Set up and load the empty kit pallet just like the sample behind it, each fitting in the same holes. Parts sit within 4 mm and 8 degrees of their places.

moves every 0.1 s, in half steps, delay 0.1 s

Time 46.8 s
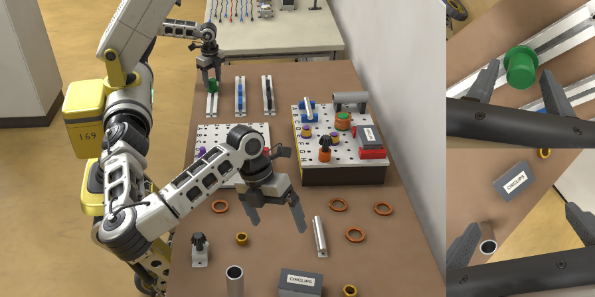C538 R520692423530594483578466447110e445667400 L476736657500600500572500569053e405668657

L500512500500500500460
L500504500500500498460
L500500500500500498490
L500498500500500500490
L500486500500500500490
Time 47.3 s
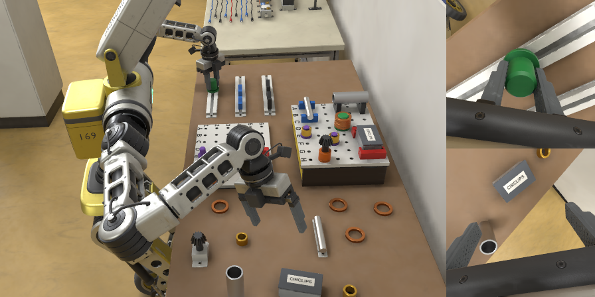C538 R520692423530594483578466447110e445667400 L476739657500600500572500569033e405668657

L502470494
L508464470
L515468439
L523478405500500502500
L530484378
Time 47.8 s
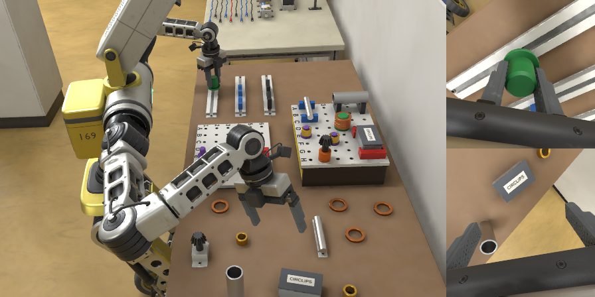C538 R520692423530594483578466447110e445667400 L478731648501600500572499569033e406668657

L531492366
L531496366
L533498366e604514496
L533500364e619508484
L533502364
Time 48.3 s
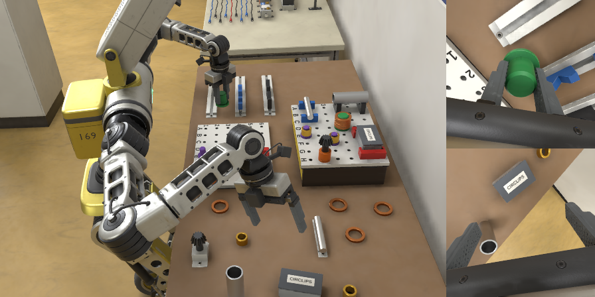C538 R520692423530594483578466447110e445667400 L487730613500600500573500569033e427671658

L531504366
L531506366
L531506366
L531506370
L530508378e597510411
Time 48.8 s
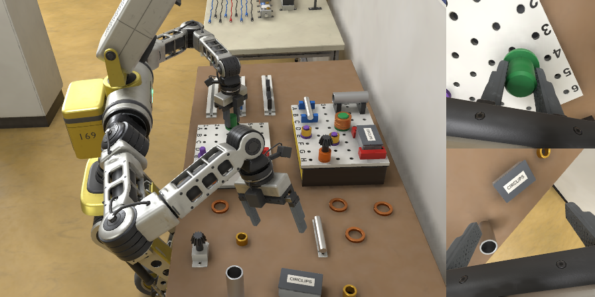C538 R520692423530594483578466447110e445666400 L495731577499600501572500569033e462675644

L523508407
L515506441
L507504474
hold
hold
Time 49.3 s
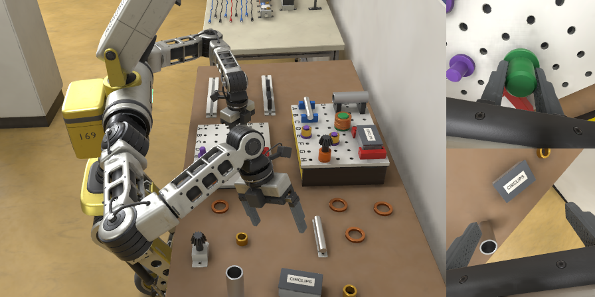C538 R520692423530594483578466447110e445666400 L500733559500600500572500569033e479677628

hold
hold
hold
L500500502
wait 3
L500506500
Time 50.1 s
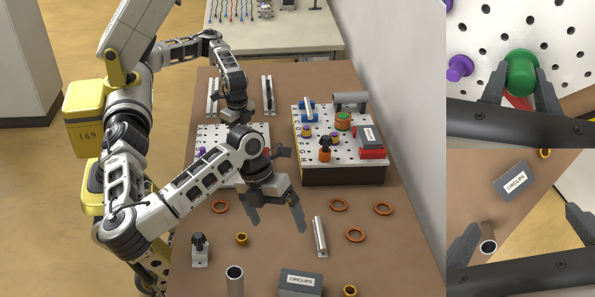C538 R520692423530594483578466447110e445666400 L500733559500600500572500569033e478677628

L500514500
L500520500
L500520500
L500516500
L502514500
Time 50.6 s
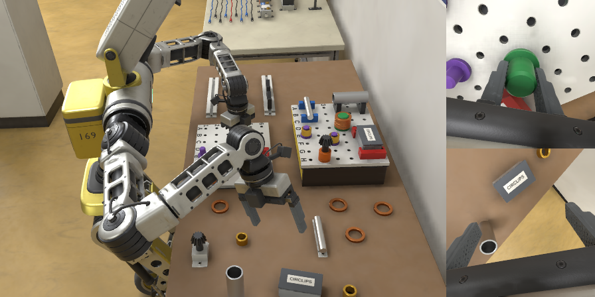C538 R520692423530594483578466447110e445666400 L500737559500600500572500569033e478679628

hold
hold
hold
L500504500500500500511
hold
L500502500
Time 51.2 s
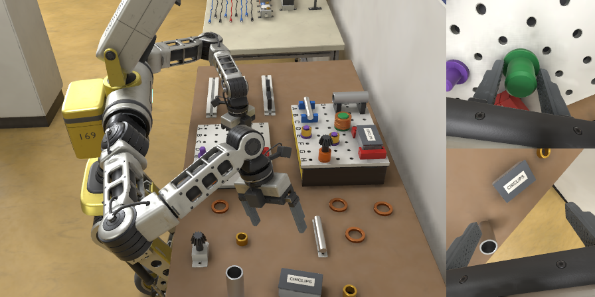C538 R520692423530594483578466447110e445666400 L500739559500600500572500569044e478680628

hold
L498488500
L500472500
L500452500
L500432502
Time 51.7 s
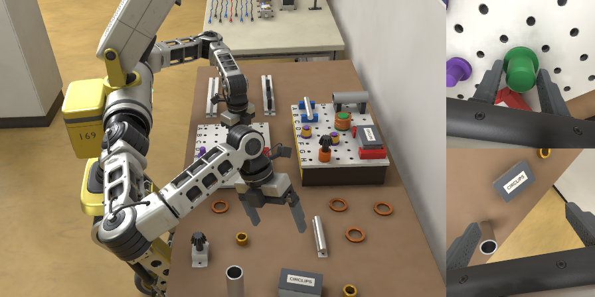C538 R520692423530594483578466447110e445666400 L500735559500600500572500569044e478679628

L501434518500506498500
L502454544498514498500
L504476578494526496492
L508492610492536494500
L507504628492542494500
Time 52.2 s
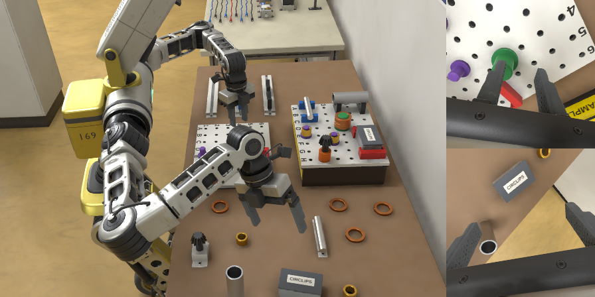C538 R520692423530594483578466447110e445666400 L501722571502600497581500558036e472673636

L505512632490544495500
L507516632490546497500
L507518632490546497500
L505522628490544497500
L505522624490542497500
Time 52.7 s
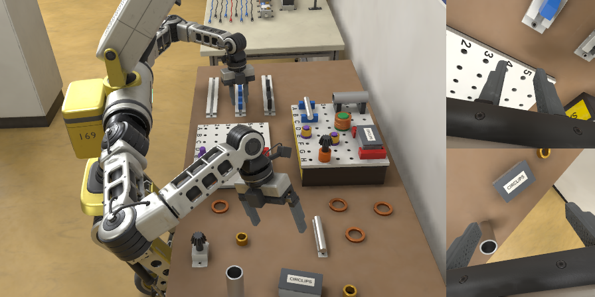C538 R520692423530594483578466447110e444666400 L502726607503599485598500521036e443673654

L503522602492536498500
L502518570494526500500
L502512538498516500500
L501504516
hold
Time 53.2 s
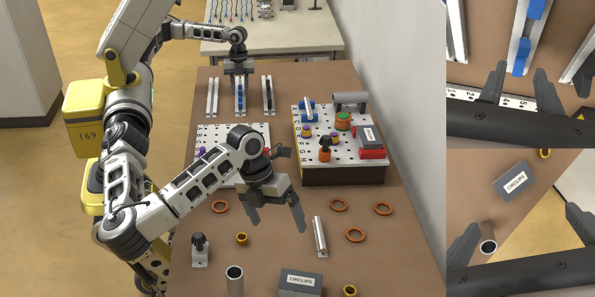C538 R520692423530594483578466447110e445666400 L503730627500598479600500497036e433673657

hold
L500500498
hold
hold
L500500498
hold
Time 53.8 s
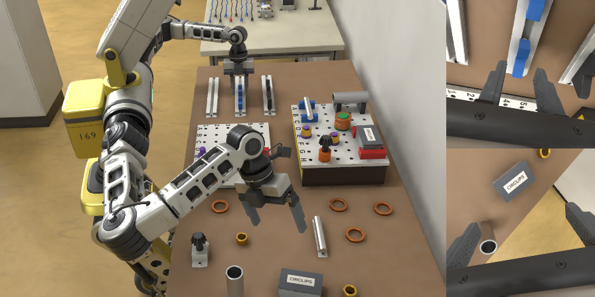C538 R520692423530594483578466447110e445666400 L503730627500598479600500497036e433673657

hold
hold
L500514496
L500528494
L500540492
L499544490e504502500
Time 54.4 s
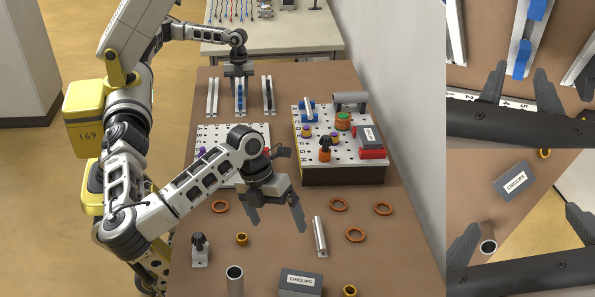C538 R520692423530594483578466447110e445666400 L503733626500598479600500497036e434674656

L500534492
L500518496500500500464
L500508498
hold
L500500500
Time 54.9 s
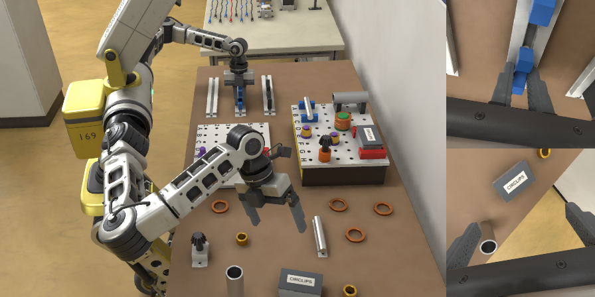C538 R520692423530594483578466447110e445667400 L503741624499598479600500497015e435675656

L500498500
L500486500
L498472496500502500500
L489464481500516500500
L476466457500536500500
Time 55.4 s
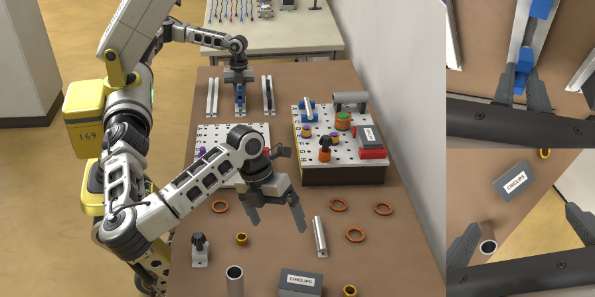C538 R520692423530594483578466447110e445667400 L502737623499598479600500495015e434674656

L462474426500560500500
L449484401500578500500
L442492391500588500500
L442500391498590502500
L442504391498592502500e573508472
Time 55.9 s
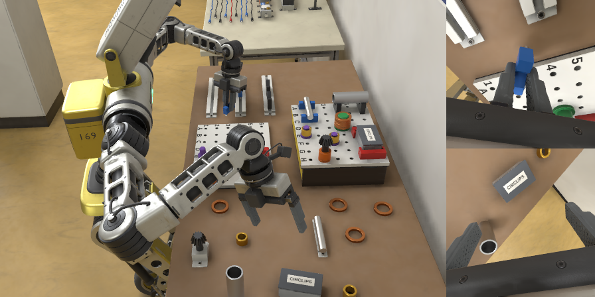C538 R520692423530594483578466447110e445667400 L490732600488598485576500436015e440675655

L442508391500590502500e584510463
L446508395500586500500
L451512406500578500500
L464510432498556502500
L478508457498534502500
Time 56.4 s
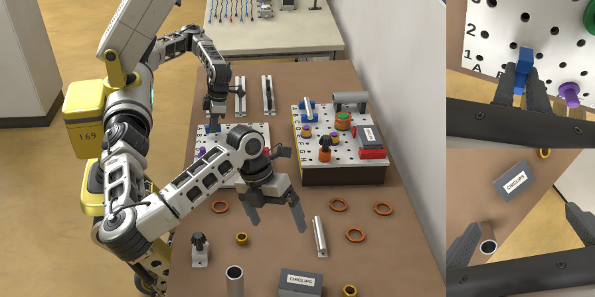C538 R520692423530594483578466447110e445667400 L476734573480598499509500400015e462679644

L491506480500516500500
L498502494
L500500500500500500500
hold
hold
L500508500
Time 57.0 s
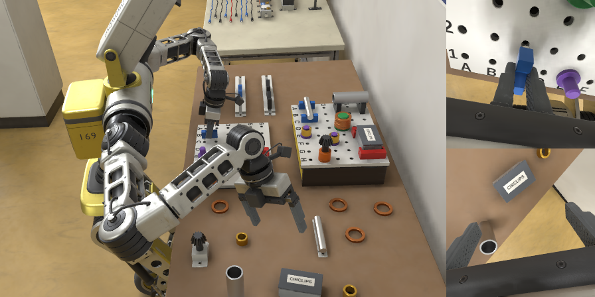C538 R520692423530594483578466447110e445667400 L474735569479598501498500400015e468680639

L500514500
L498520500
L500520500
L500516500
L500514500
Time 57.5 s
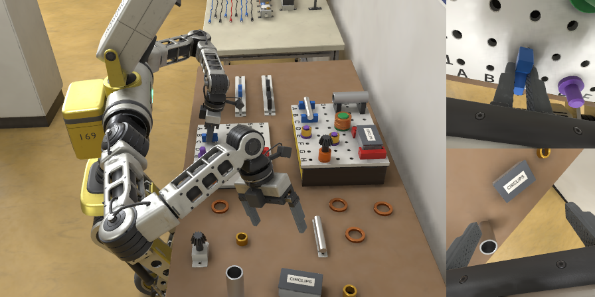C538 R520692423530594483578466447110e445667400 L474739570479598501498500400015e467682639

hold
hold
hold
L500504500500500500511
hold
hold
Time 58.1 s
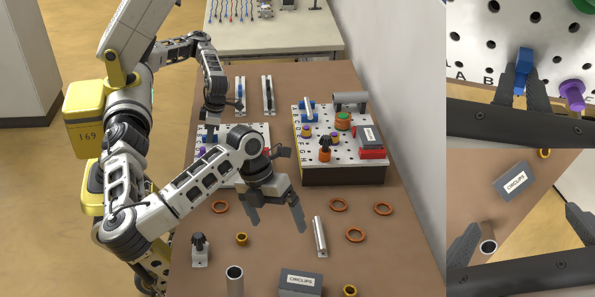C538 R520692423530594483578466447110e445667400 L474740570479598501498500400026e467683639

hold
L500488498
L500470498
L500450500
L500432502
